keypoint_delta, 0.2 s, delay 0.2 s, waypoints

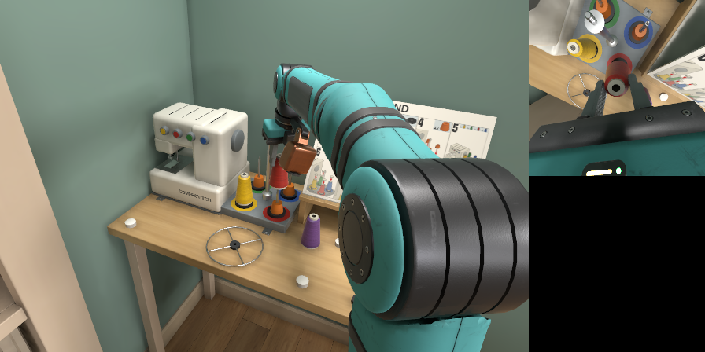R 62 420 792, -7 98 20, 95 0 32, 37. Base. Camera 632, 2 51 86, 100 -4 0

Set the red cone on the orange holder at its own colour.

R500569500510499503491499497 B500500500
